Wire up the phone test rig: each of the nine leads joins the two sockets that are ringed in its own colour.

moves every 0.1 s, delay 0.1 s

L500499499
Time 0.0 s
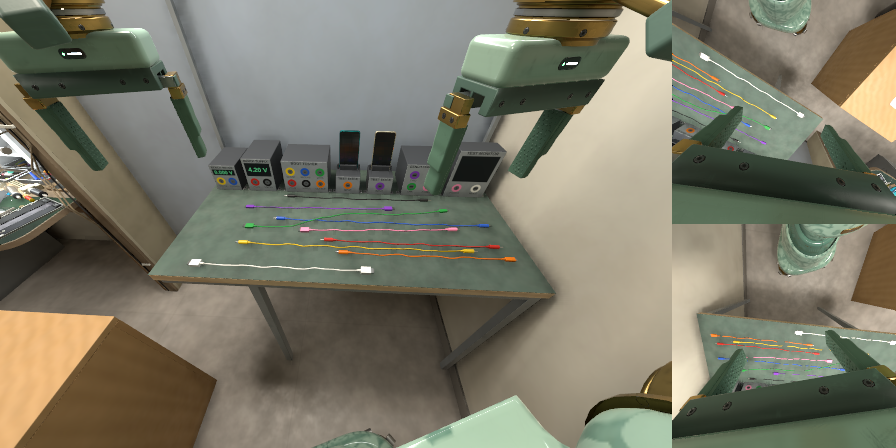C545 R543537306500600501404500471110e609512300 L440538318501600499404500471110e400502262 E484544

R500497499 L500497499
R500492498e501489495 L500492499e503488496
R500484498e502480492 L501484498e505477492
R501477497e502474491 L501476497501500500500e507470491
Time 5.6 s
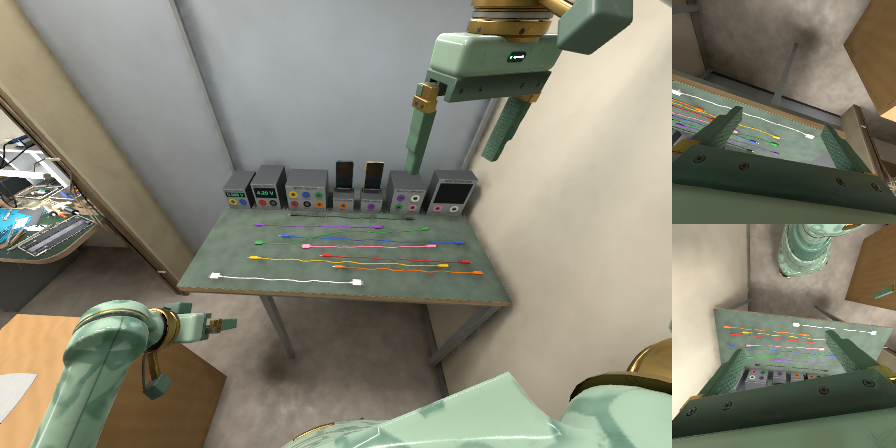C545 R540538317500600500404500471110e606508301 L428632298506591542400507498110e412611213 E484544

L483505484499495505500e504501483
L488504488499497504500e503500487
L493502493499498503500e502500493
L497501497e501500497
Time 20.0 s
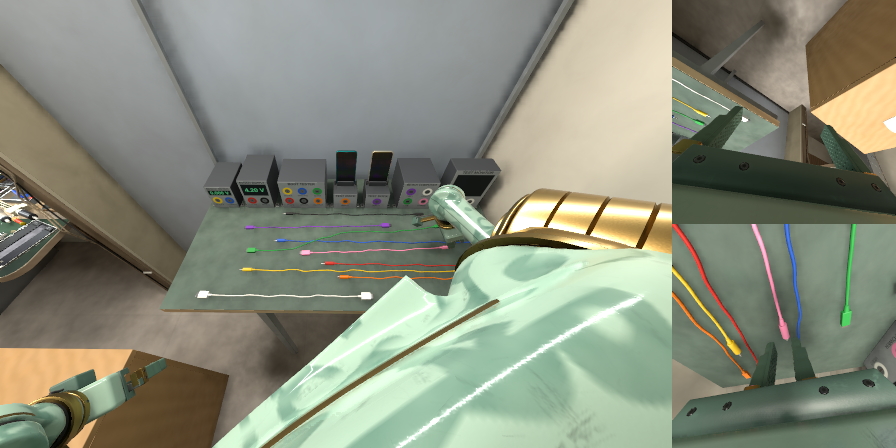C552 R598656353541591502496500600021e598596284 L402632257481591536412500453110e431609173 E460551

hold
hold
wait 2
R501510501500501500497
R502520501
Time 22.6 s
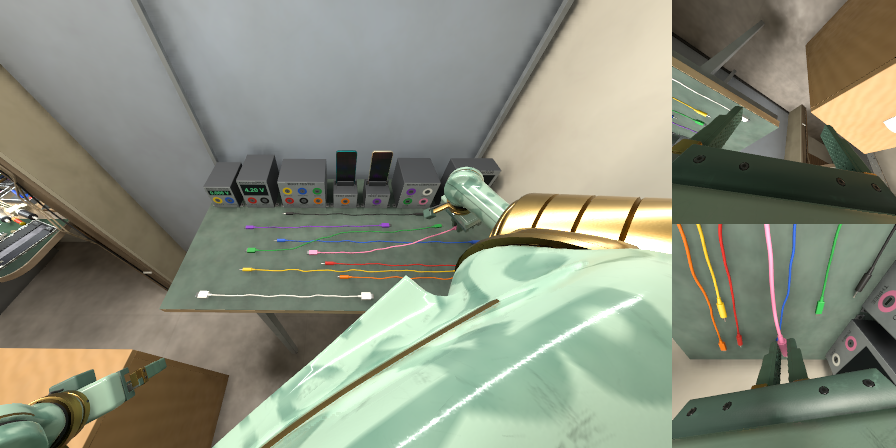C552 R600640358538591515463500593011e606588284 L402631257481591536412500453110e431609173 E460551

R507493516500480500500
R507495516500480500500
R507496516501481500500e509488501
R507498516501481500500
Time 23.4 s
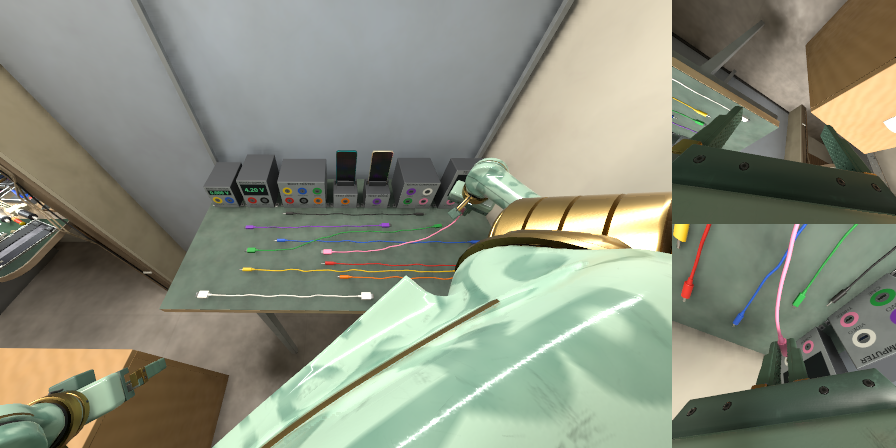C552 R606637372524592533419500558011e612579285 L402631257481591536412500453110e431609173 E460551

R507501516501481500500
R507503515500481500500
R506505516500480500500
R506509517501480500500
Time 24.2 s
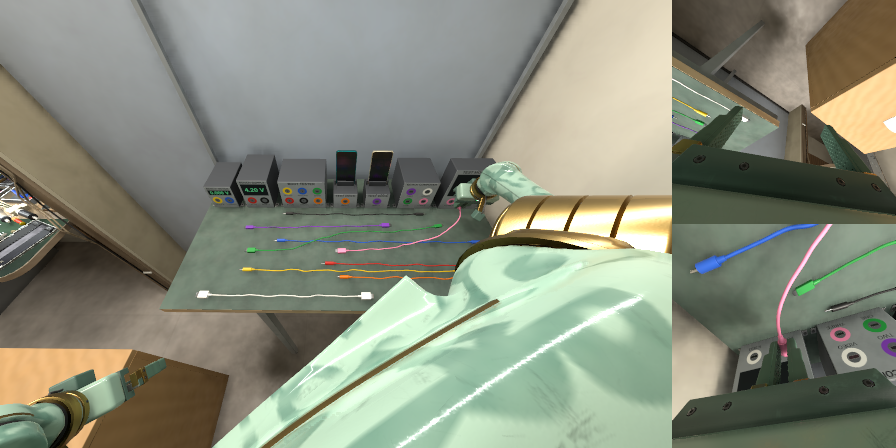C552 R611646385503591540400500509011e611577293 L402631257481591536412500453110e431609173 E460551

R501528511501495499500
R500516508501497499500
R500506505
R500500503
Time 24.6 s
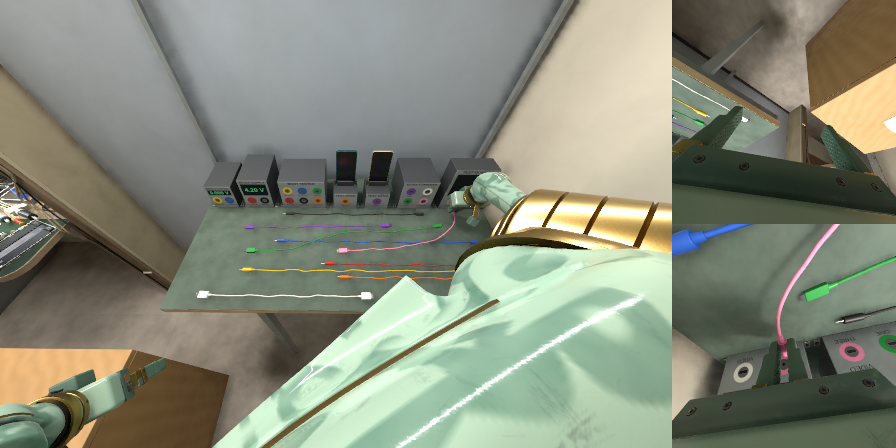C552 R611656389501591541400500501011e606581299 L402631256481592536412500453110e431609173 E460551

hold
hold
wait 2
R502499501
R503499502
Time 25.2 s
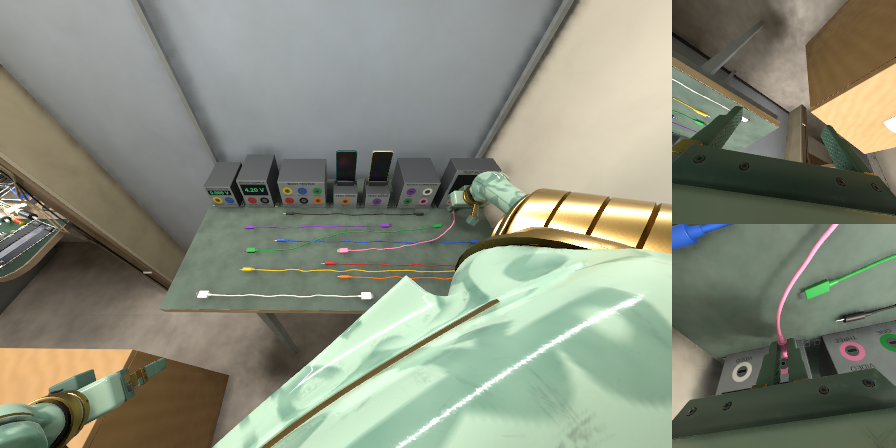C552 R611656390501591541400500501011e605581300 L402631257481591536412500453110e431609173 E460551

R505498504
R506498505
R505498506
R502499505
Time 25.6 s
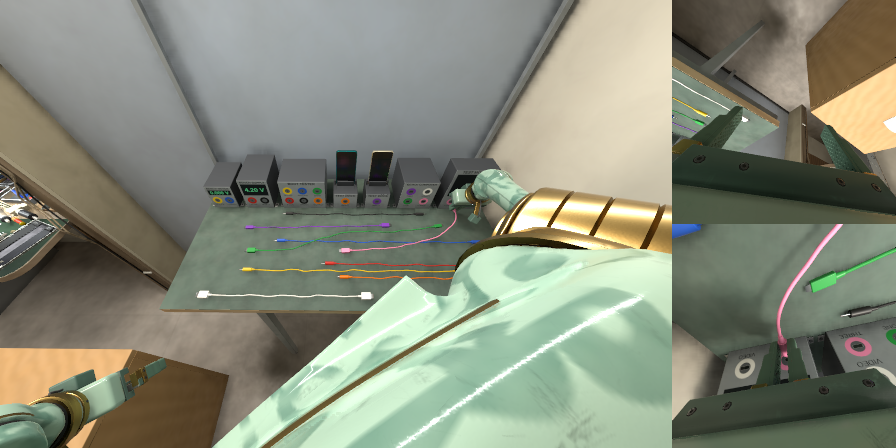C552 R613655391501591541400500501011e605581302 L402631257481591536412500453110e431609173 E460551

R501499506
R501499506
R501499505
R501499505
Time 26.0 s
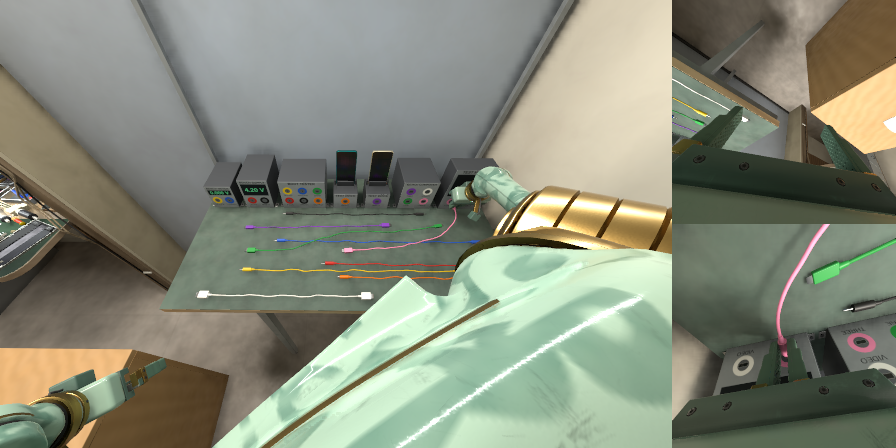C552 R613655394500591541400500501011e603581304 L402631257481591536412500453110e431609173 E460551

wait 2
R501499502
hold
R501499503
R501499507
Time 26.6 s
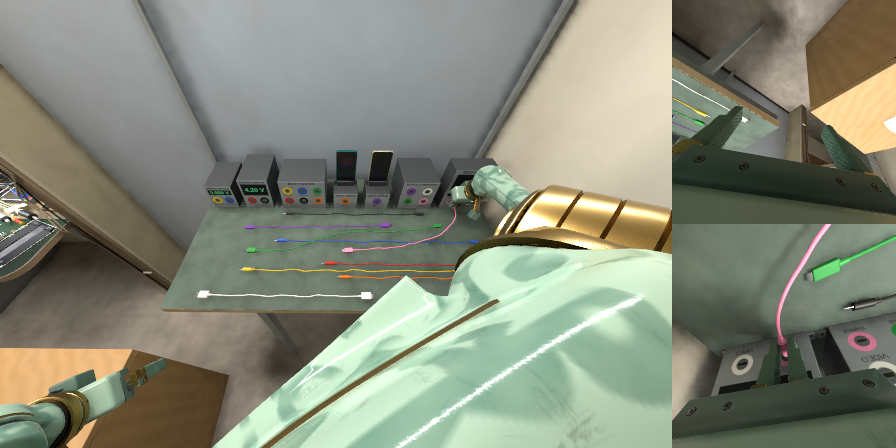C552 R613655394500592540400500501011e602581306 L402631257481591536412500453110e431609174 E460551

R501500511
R502500511
hold
hold
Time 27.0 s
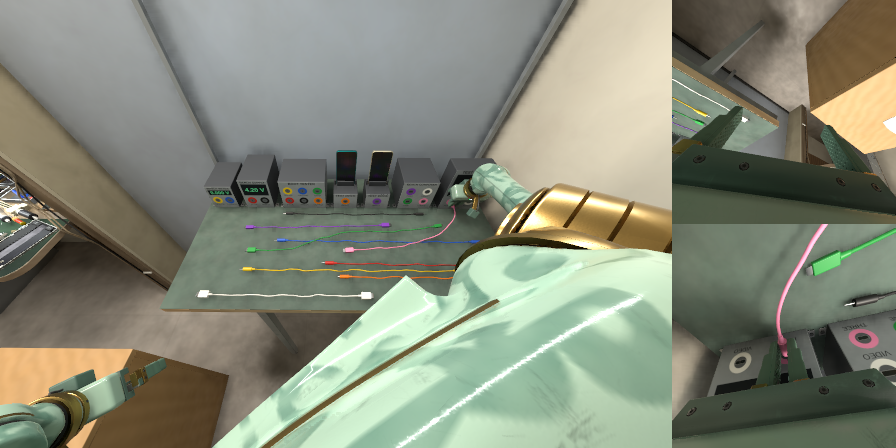C551 R613656397500592539400500501011e601581309 L402631257481591536412500453110e431609174 E460551

hold
R501500502
R501500498
R500499497
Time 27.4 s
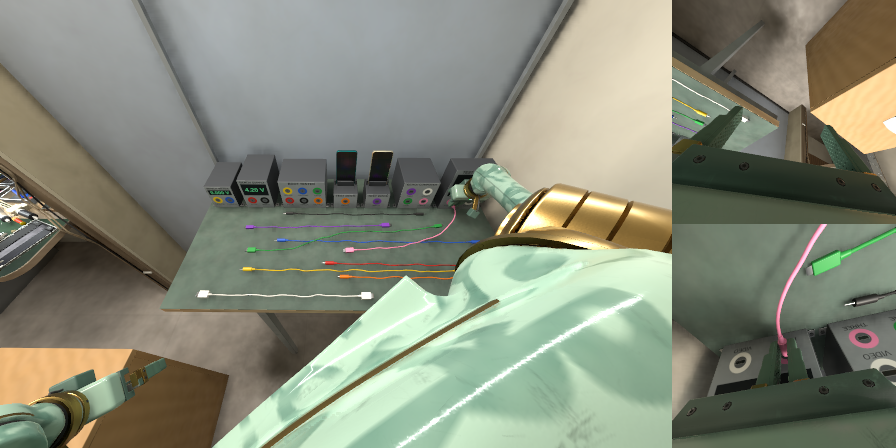C552 R613656396500592540400500501011e601581308 L402631257481591536412500453110e431609173 E460551

hold
R500499498
hold
R500499498500500500514
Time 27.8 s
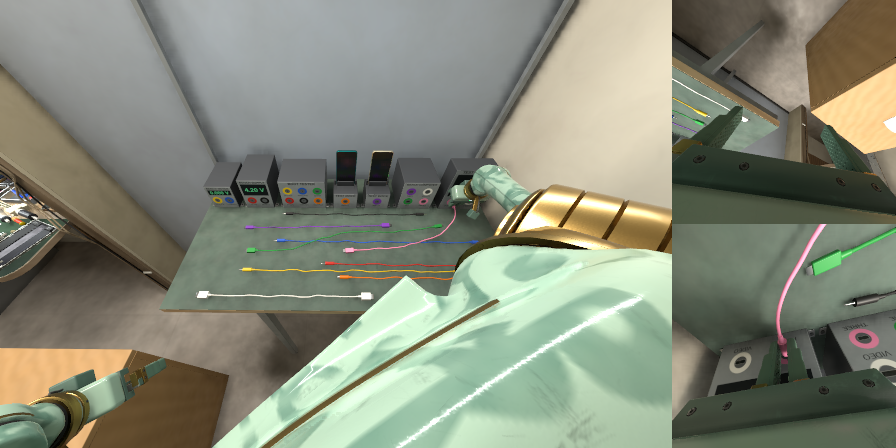C552 R613656396501591541400500501011e602581306 L402631256481592536412500453110e431609173 E460551

hold
hold
hold
R500499499
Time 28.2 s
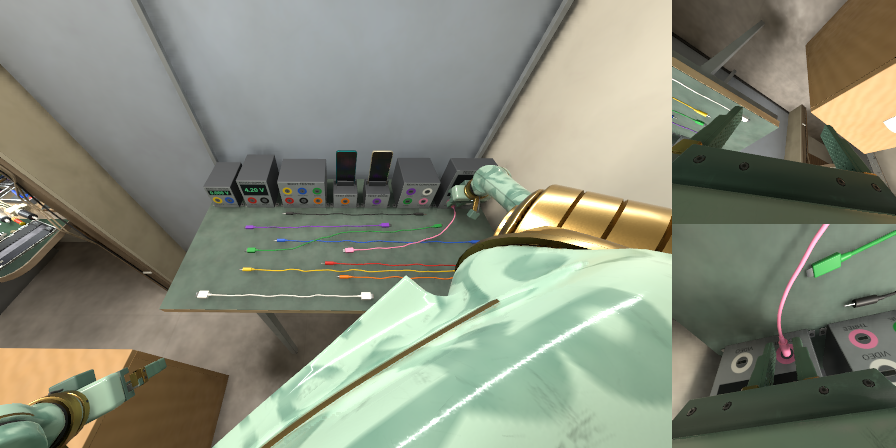C552 R613655395501591541400500501025e602581306 L402631257481591536412500453110e431609174 E460551

R500492496
R499483491
R499474483
R497469477499499501500
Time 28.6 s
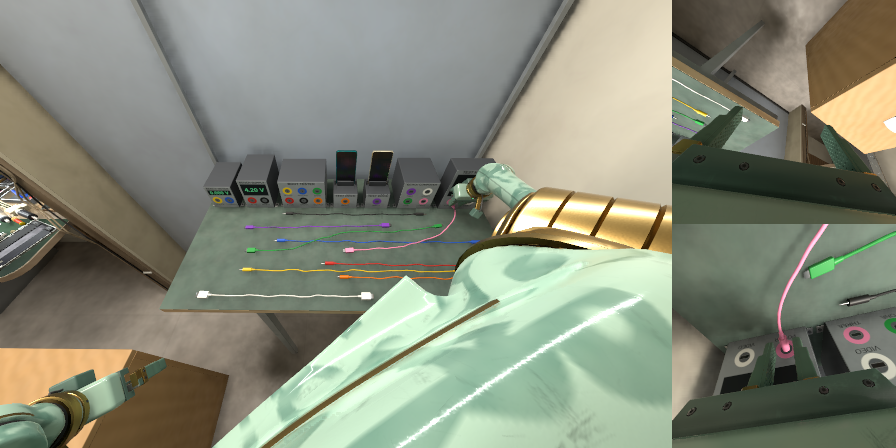C552 R613651393501591541400500501025e605579303 L402631256481592536412500453110e431609173 E460551

R490469470499496501500
R480472467499492500500
R469481471500487500500
R460491478500483501500
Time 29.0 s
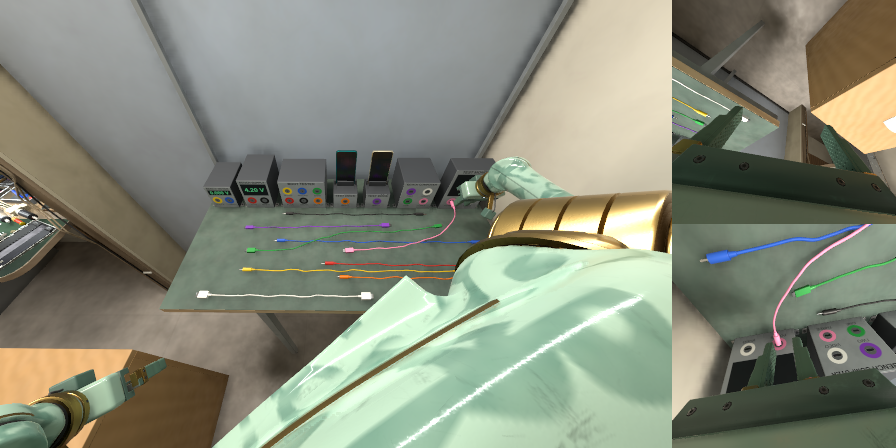C552 R608638381498591541400501494025e614574290 L402631257481591536412500453110e431609173 E460551

R455498484500481501500
R453500486499480500500
R454500486499480500500
R455500486500480500500
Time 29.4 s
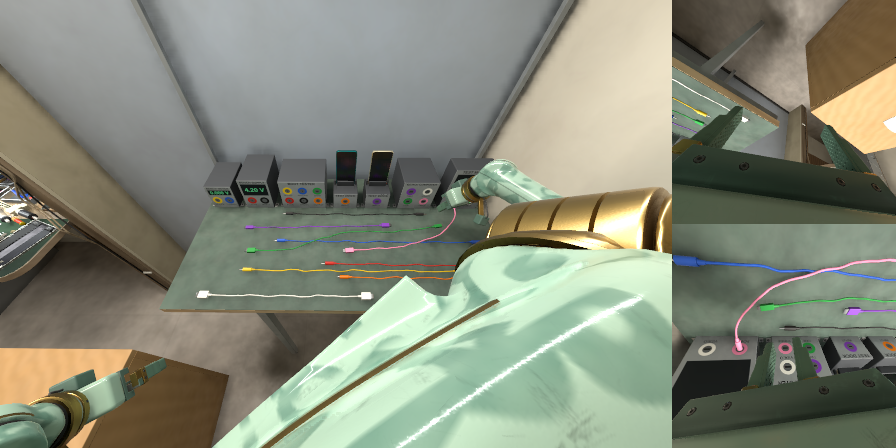C552 R590637374487591538405501468025e616573285 L402631257481592536412500453110e431609173 E460551

R455500486500480501500
R455500487500481501500
R455500487500481501500
R456500486500481500500
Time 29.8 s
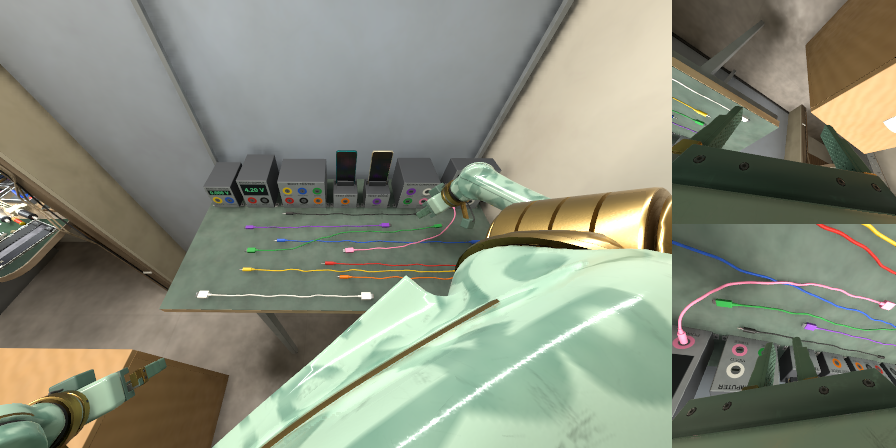C552 R571637369477591534418500443025e616573287 L402631257481591536412500453110e431609173 E460551

R456499485500481500500
R456499485500480500500
R457499486499481500500
R457499486499481500500
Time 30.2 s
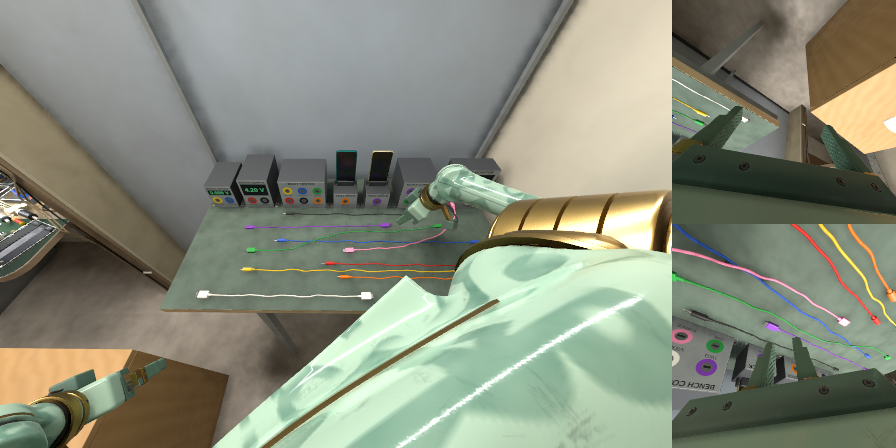C552 R553637363469591526437501422025e614572293 L402631257481591536412500453110e431609173 E460551

R457499486500481501500e489500523
R457500486500480501500e487502523
R458500486500481500500e485503524
R459500486500481500500e482506524
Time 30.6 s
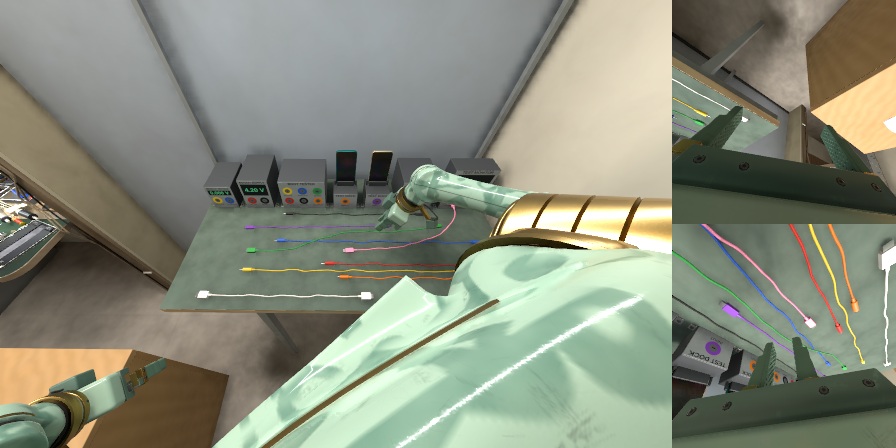C552 R534637357463591516461500408025e610572303 L402631257481591536412500453110e431609173 E460551

R460504487500481500500e480512520
R464509488500481500500e477519514
R472520491500482501500
R481530493500483501500
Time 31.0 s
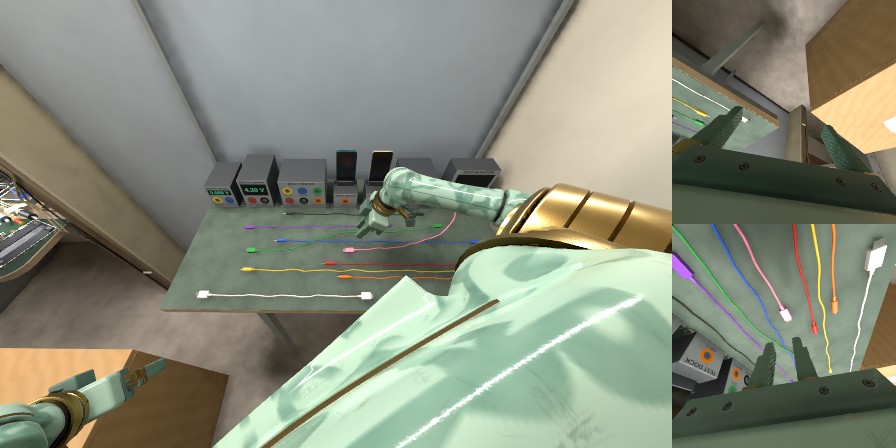C552 R518640352460592505488500401025e602576311 L402631257481591536412500453110e431609173 E460551

R489538496500486500500
R496537498500489500500
R500525499
R501511499500498500500
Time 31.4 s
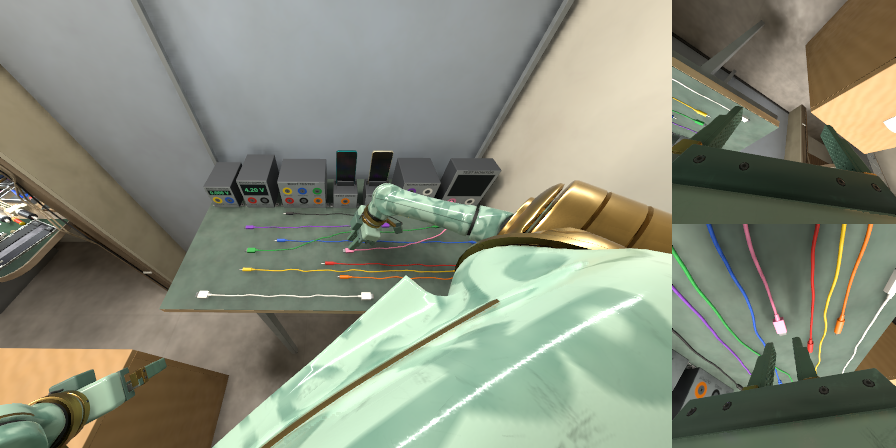C552 R514655350460591497507500400025e593586311 L402631257481592536412500453110e431609173 E460551

R501503500
hold
hold
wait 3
R499509501
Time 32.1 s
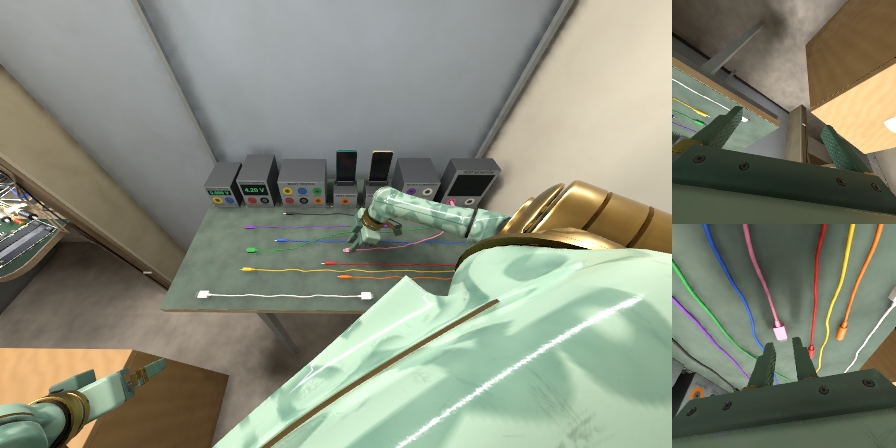C552 R514656350460591497508500400025e592588310 L402631257481591536412500453110e431609173 E460551

R499519502500501500500
R499521502
R500516501
R500508500
